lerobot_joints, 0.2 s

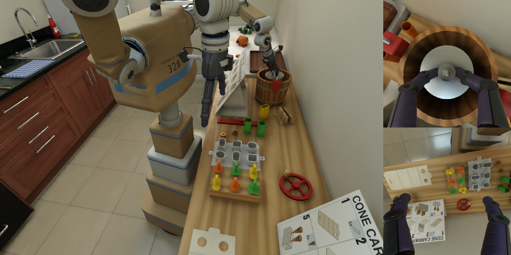R joints 155 31 -132 106 -77 50 60, 342 -299 453, 0 0 -100, 0 100 0, 126, tips 0 -74 146, 0 74 147. L joints 103 58 -122 99 -62 -26 -101, 456 499 189, 38 32 -87, 65 -76 0, 24, tips 0 20 146, 0 -20 146. Torso joints 582. Base. Camera 480 -727 760, -34 68 -65, 92 39 -6
{"right_j1.pos": 155.3, "right_j2.pos": 31.2, "right_j3.pos": -131.7, "right_j4.pos": 105.8, "right_j5.pos": -77.0, "right_j6.pos": 49.7, "right_j7.pos": 59.8, "right_grip.pos": 100, "right_thumb_x.pos": 0.0, "right_thumb_y.pos": -74.4, "right_thumb_z.pos": 146.1, "right_index_x.pos": 0.0, "right_index_y.pos": 73.7, "right_index_z.pos": 146.7, "left_j1.pos": 102.9, "left_j2.pos": 58.4, "left_j3.pos": -122.1, "left_j4.pos": 99.1, "left_j5.pos": -62.2, "left_j6.pos": -26.4, "left_j7.pos": -101.3, "left_grip.pos": 19, "left_thumb_x.pos": 0.0, "left_thumb_y.pos": 19.9, "left_thumb_z.pos": 145.5, "left_index_x.pos": 0.0, "left_index_y.pos": -20.3, "left_index_z.pos": 145.7, "t1.pos": 581.5, "forward.pos": 0.0, "left.pos": 0.0, "turn_left.pos": 0.0}

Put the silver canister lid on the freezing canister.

{"right_j1.pos": 155.3, "right_j2.pos": 31.2, "right_j3.pos": -131.7, "right_j4.pos": 105.8, "right_j5.pos": -77.0, "right_j6.pos": 49.7, "right_j7.pos": 59.8, "right_grip.pos": 100, "right_thumb_x.pos": 0.0, "right_thumb_y.pos": -74.4, "right_thumb_z.pos": 146.1, "right_index_x.pos": 0.0, "right_index_y.pos": 73.6, "right_index_z.pos": 146.8, "left_j1.pos": 102.6, "left_j2.pos": 58.5, "left_j3.pos": -122.2, "left_j4.pos": 99.1, "left_j5.pos": -61.9, "left_j6.pos": -26.5, "left_j7.pos": -101.4, "left_grip.pos": 7, "left_thumb_x.pos": 0.0, "left_thumb_y.pos": 3.9, "left_thumb_z.pos": 139.5, "left_index_x.pos": 0.0, "left_index_y.pos": 2.6, "left_index_z.pos": 136.3, "t1.pos": 581.5, "forward.pos": 0.0, "left.pos": 0.0, "turn_left.pos": 0.0}
